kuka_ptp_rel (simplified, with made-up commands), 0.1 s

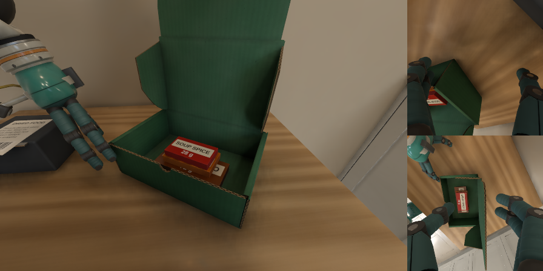R joints 118 14 -71 52 104 -92 79, 496 139 303, 3 13 -99, 97 -25 -1, 64, tips 0 -41 146, 12 40 147, -12 39 146. L joints 51 82 -54 117 90 -62 -88, 394 275 50, 6 -29 -95, 67 72 -18, 126, tips 0 75 145, 12 -74 146, -12 -74 146. Torso joints 472. Base. Head 12 35. Camera 194 19 241, 80 17 -57, 21 -98 0

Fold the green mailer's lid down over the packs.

R: PTP_REL {A1 -0.09, A2 -0.23, A3 -0.05, A4 -0.21, A5 -0.11, A6 0.10, A7 -0.05}
R: GRIP(63.5)
L: PTP_REL {A1 -0.05, A2 0.03, A3 0.00, A4 -0.03, A5 0.04, A6 0.05, A7 -0.08}
